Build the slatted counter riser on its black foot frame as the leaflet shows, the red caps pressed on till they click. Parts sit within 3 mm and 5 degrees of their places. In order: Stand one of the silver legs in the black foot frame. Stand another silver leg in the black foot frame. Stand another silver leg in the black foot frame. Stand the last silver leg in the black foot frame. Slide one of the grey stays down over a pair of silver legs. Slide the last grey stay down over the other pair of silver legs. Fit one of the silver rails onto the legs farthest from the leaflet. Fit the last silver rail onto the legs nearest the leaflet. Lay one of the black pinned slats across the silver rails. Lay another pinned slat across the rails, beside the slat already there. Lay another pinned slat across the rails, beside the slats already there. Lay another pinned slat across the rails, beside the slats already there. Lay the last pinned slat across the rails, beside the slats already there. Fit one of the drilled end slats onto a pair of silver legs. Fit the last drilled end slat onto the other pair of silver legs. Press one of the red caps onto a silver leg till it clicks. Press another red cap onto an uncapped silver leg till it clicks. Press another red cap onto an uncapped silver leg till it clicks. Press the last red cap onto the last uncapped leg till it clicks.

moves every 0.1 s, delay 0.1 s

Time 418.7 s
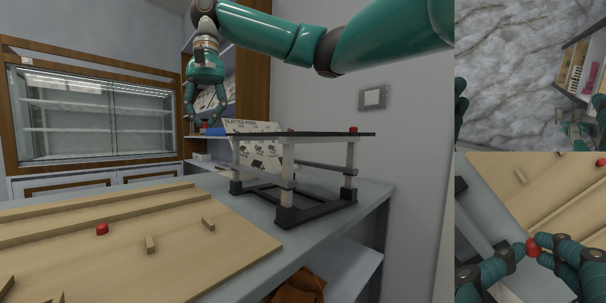C505 R488491349498600500400498501008t500488645i512512646m488514646e560455339 L345458216482597518571500570126t500575645i512426647m488426647e425419226 E454506

R530485536500501500500
R528487534
R525490531
R518495523
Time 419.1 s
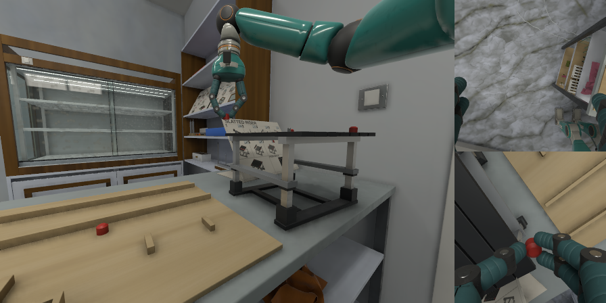C505 R501484365498600500400498502008t500488645i512512646m488514646e567453338 L345458216482597518571500571126t500575645i512426647m488426647e425419226 E454506

R512499515501501499500
R506501508
hold
R500500500
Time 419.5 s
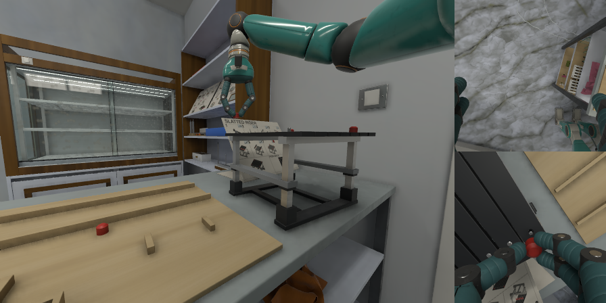C505 R508483372499600500400499502008t500488645i512512646m488514646e568453337 L345458216482597518571500571126t500575645i512426647m488426647e425419226 E454506

hold
R500501500
R500508500500500501500
R500515499e509502499
R500518499500500501500e509501498
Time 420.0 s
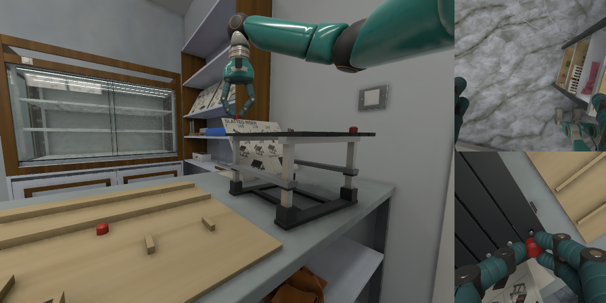C505 R508484373498600501400498502008t500488645i512512646m488514646e569454337 L345458216482597518571500571126t500575645i512426647m488426647e426419226 E454506

R500515500
R500509500
hold
hold
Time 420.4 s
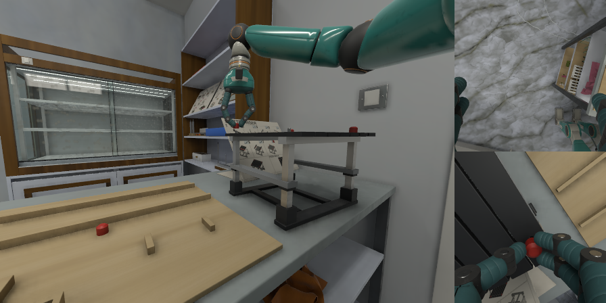C505 R508491372497600501400497502008t500488645i512512646m488514646e571454337 L345458216482597518571500571126t500575645i512426647m488426647e425419226 E454506

hold
R500501500
R500503500
R500505500
R500505500500501501500
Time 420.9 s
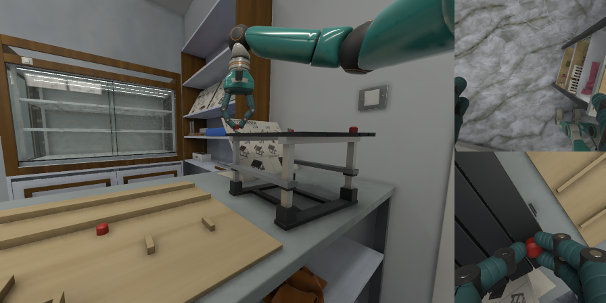C505 R508491372497600501400497502008t500488645i512512646m488514646e572455337 L345458216482597518571500571126t500575645i512426647m488426647e426419226 E454506

R500505500
R500506500500500500500
R500505500
hold
